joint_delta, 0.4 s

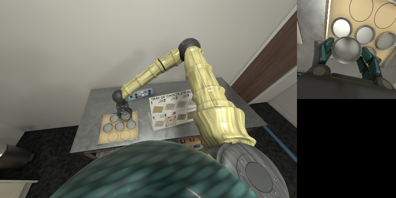R joints 99 25 57 116 84 61 -75, 585 6 920, 0 0 -100, 24 97 0, 77. Torso joints 785. Base. Head -20 50. Camera 123 -27 1629, 60 -22 -77, -34 -94 0

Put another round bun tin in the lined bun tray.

R478394529512480511614497 T496 B500500500 E501500
